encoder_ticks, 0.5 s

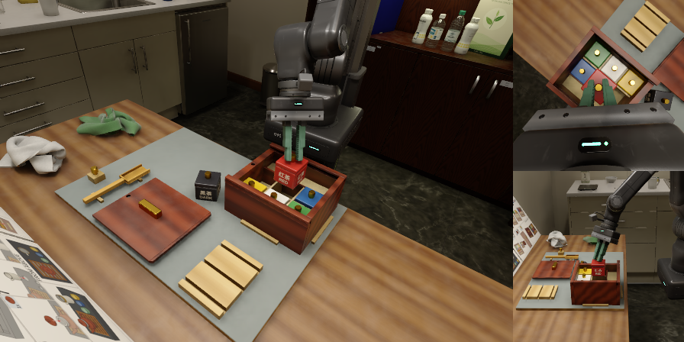R joints -16 20 113 26 24 -45, 451 92 168, 35 29 -89, 63 -77 0, 14. Torso joints 486. Base. Camera 974 274 539, -70 -36 -61, -51 86 8
1867,2270,3336,2343,2325,1536,14,486,0,0,2048

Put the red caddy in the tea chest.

1876,2340,3343,2431,2264,1431,0,486,0,0,2048
